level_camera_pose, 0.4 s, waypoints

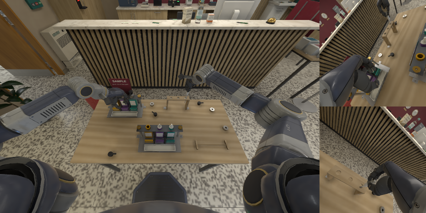R 196 509 546, 0 100 0, 0 0 100, 5, tips 15 36 124, 24 55 126, 6 58 125, -10 43 56, -22 42 51. L -219 481 388, 0 100 0, -57 0 -82, 30, tips 16 -24 124, 23 -69 126, 6 -70 125, -10 -41 66, -22 -39 60. Base. Head 0 52. Camera 725, 0 79 61, 100 0 0
R549627386500600500500500600005t500500500i500500500m500500500r500500500l500500500 L445620347500600500443500418030t500500500i500500500m500500500r500500500l500500500 B500500500 E500500

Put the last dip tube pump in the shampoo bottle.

R542603380500600500494500600000t501511496i499492497m500496498 Lm500499500
